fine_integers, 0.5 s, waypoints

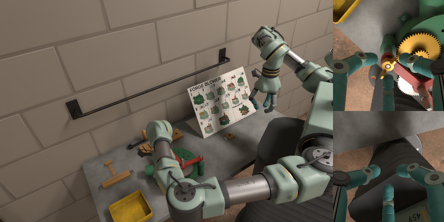R 264 -80 320, 0 0 -100, -93 -37 0, 29, tips 0 -23 146, 20 11 146, -20 11 146. L 517 302 134, -1 0 -100, 83 -56 -1, 37, tips 0 27 146, 23 -14 146, -22 -13 147. Base. Camera 128 724 876, 51 -62 -59, -81 -57 -10
26381,-7958,31953,-25999,17600,-13,2929,0,-2262,14624,1963,1087,14619,-2001,1109,14609,51721,30229,13392,-27726,-14644,97,3688,0,2663,14607,2300,-1387,14624,-2228,-1307,14655,0,0,0

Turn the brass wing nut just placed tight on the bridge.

26398,-8034,31944,-25999,17579,65,2906,0,-2270,14624,1993,1056,14620,-2007,1119,14605,49980,30457,13685,-27729,-14646,95,4412,0,2989,14603,2659,-1541,14627,-2644,-1566,14658,-4,-33,8
